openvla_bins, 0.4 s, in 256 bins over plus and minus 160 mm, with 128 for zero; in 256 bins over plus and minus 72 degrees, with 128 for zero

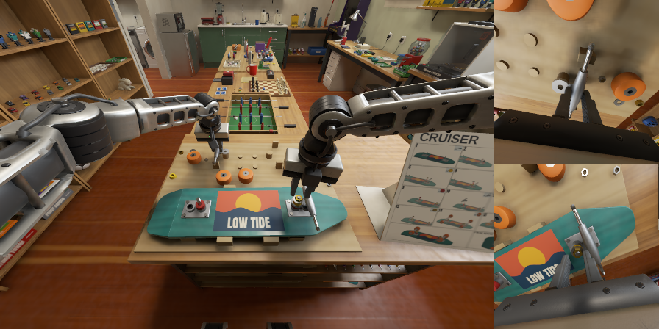R 137 70 424, 0 70 71, 98 15 -15, 25. L -119 -64 655, 0 50 87, -100 0 0, 20. Base. Head 0 45. Camera 473, 0 -71 -71

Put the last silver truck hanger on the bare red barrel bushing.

128 128 128 128 128 128 59 128 124 122 128 128 128 1 128 128 128 128 128
